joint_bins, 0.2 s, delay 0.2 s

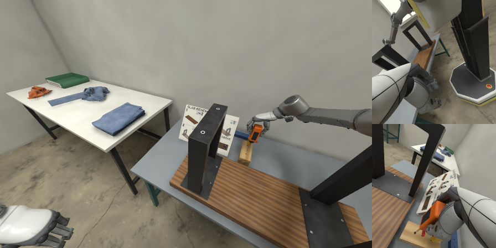R joints 76 72 -105 60 -24 54 103, 681 -440 927, -10 3 -99, 60 80 -3, 36, tips 14 25 134, 25 76 136, 7 80 137, -11 66 131. L joints -29 56 33 132 -75 96 114, 229 361 950, 0 0 -100, -6 100 0, 22, tips 15 -32 134, 26 -70 135, 7 -69 135, -11 -44 71. Torso joints 709. Base. Head -2 37. Camera 141 -4 1421, 79 -3 -61, -4 -100 0

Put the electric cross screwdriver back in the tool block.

124 125 129 125 130 126 125 53 127 128 128 128 128 128 128 128 128 128 125 127 128 128 128 128 128 128 128 54 128 128 128 128 128 128 128 128 128 128 128 128 128 128 128 128 128 128
